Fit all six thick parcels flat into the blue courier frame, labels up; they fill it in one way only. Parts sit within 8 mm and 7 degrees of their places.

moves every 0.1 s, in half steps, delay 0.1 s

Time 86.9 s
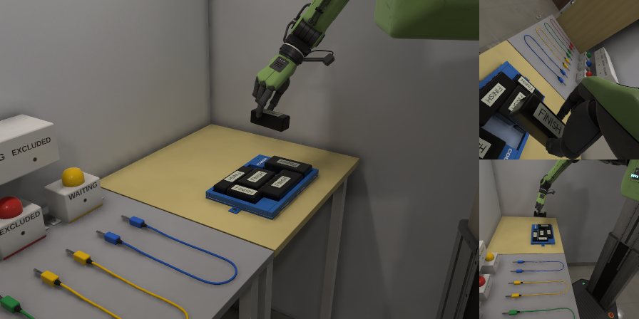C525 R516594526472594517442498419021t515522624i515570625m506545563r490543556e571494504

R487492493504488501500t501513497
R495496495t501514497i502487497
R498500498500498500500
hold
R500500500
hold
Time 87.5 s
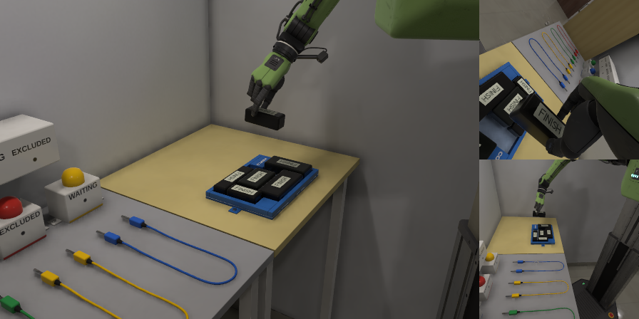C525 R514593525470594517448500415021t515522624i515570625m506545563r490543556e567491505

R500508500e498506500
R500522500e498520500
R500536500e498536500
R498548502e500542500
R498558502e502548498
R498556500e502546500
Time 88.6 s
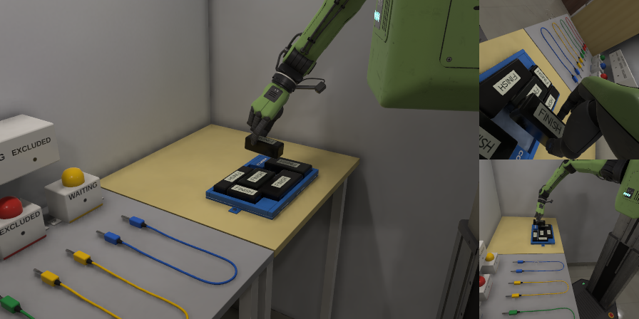C525 R514612524471594519448501415021t515522624i515570625m506545563r490543556e568511505

R498534502e496540501
R498518502
hold
hold
hold
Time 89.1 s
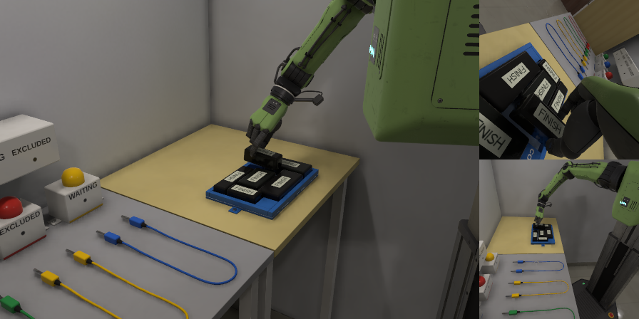C525 R513621525471594518448500414021t515522624i515570625m506545563r490543556e567519505

hold
R500498498499500496500
R500496498497500493500
R499494496497502493500
R498496498497502493500
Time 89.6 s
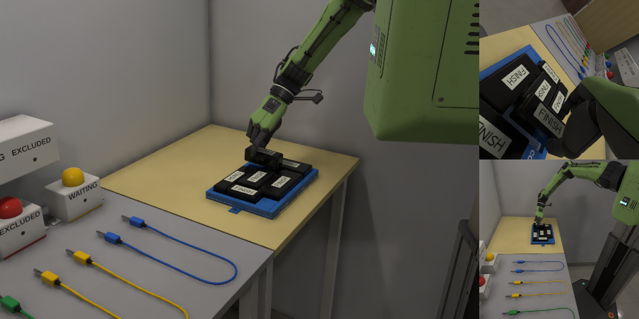C525 R514620524473595517448500414021t515522624i515570625m506545563r490543556e566518505

R500498498
hold
hold
hold
R500508498e500510500
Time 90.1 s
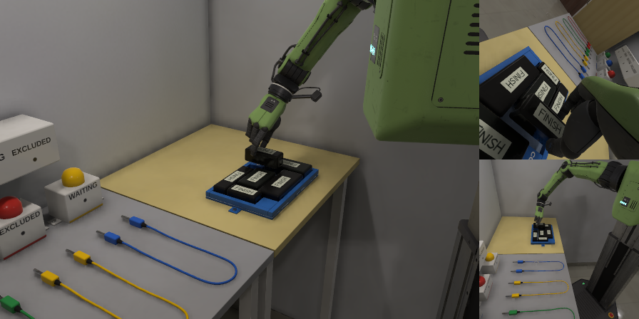C525 R514620524476596515448500415021t515522624i515570625m506545563r490543556e565517505

R500524498e500526500
R500538500e500538500
R500540502e500542500
R498530502e500532500
hold
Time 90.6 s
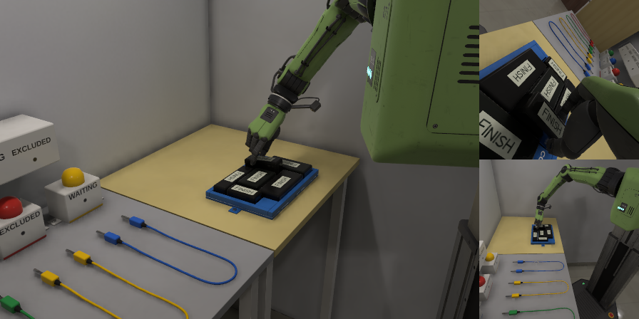C525 R513626524476596516448501415021t514522624i515570625m506545563r490543556e565524505

hold
hold
hold
R502502498502500502500
R500502498501500506500
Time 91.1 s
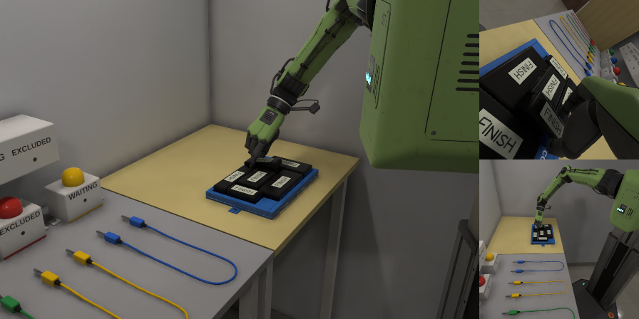C525 R513628524476596516448501415021t514522624i515570625m506545563r490543556e564525505

R500500500503500507500
R500500500
R498500500502500502500
hold
hold
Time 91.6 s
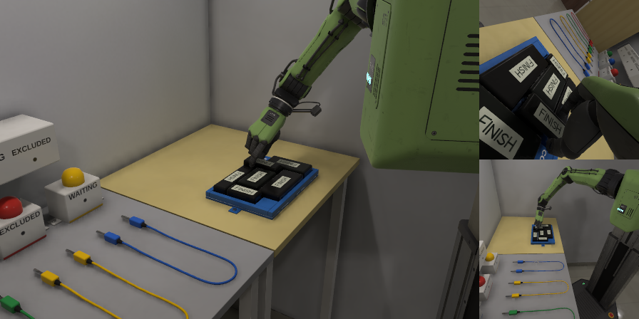C525 R513628525472595517448500415021t515522624i515570625m506545563r490543556e566526505

hold
R502498500500500502500
R502500498t501510498i501490498
R502500498t500504500i500497500
Rt500499500i500501500
Rt500498500i500502500
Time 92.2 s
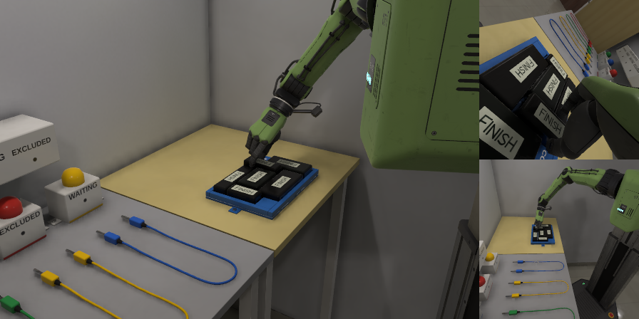C525 R513628524471594517448499415022t515522624i515570625m506545563r490543556e567527505

Rt500497500i500503500
Rt500496500i500504500
Rt500495500i500507500m500499505r500498504
Rm500498507r500497506
Rm500498507r500498507
